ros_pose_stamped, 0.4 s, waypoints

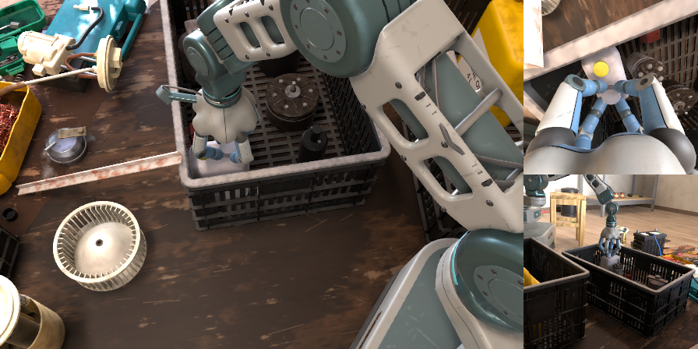R 622 -178 179, 0 -1 -100, -33 -94 1, 26, tips 0 -22 157, 22 0 156, 0 23 157, -22 0 157. Camera 327 156 922, 25 -39 -89, -82 -57 2
pose: {position: {x: 0.6223, y: -0.1783, z: 0.1786}, orientation: {x: 0.986, y: -0.170, z: 0.001, w: 0.003}}
gripper: {position: 0.0255}
thumb: {thumb_x: 0.0000, thumb_y: -0.0216, thumb_z: 0.1566}
index: {index_x: 0.0219, index_y: 0.0000, index_z: 0.1564}
middle: {middle_x: 0.0000, middle_y: 0.0229, middle_z: 0.1568}
ring: {ring_x: -0.0223, ring_y: 0.0000, ring_z: 0.1567}

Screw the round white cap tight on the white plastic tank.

pose: {position: {x: 0.6248, y: -0.1745, z: 0.1708}, orientation: {x: 0.860, y: -0.510, z: 0.001, w: -0.001}}
gripper: {position: 0.0105}
thumb: {thumb_x: 0.0000, thumb_y: 0.0003, thumb_z: 0.1436}
index: {index_x: -0.0111, index_y: 0.0010, index_z: 0.1352}
middle: {middle_x: 0.0000, middle_y: -0.0114, middle_z: 0.1353}
ring: {ring_x: 0.0100, ring_y: 0.0010, ring_z: 0.1365}
